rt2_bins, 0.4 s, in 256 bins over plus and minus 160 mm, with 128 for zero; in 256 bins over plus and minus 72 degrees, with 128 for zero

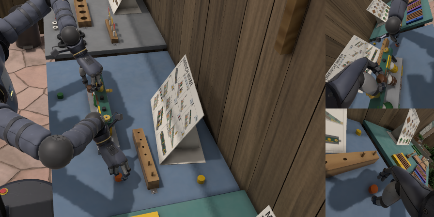R 473 -323 48, 0 0 -100, 50 -87 0, 53, tips 15 13 124, 23 81 125, 6 81 125, -10 40 66, -21 39 60. L 427 -7 224, -1 1 -100, -61 79 1, 20, tips 15 -27 124, 24 -61 126, 6 -63 125, -10 -42 56, -22 -42 51. Base. Camera 315 -1221 1129, 26 72 -64, 96 -29 5

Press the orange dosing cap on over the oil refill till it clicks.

0 128 128 128 128 128 128 113 128 128 128 128 128 128 128 128 128 128 128 128 128 128 128 159 118 122 128 128 133 241 128 128 128 128 128 128 128 128 128 128 128 128 128 128 128 128 128 128
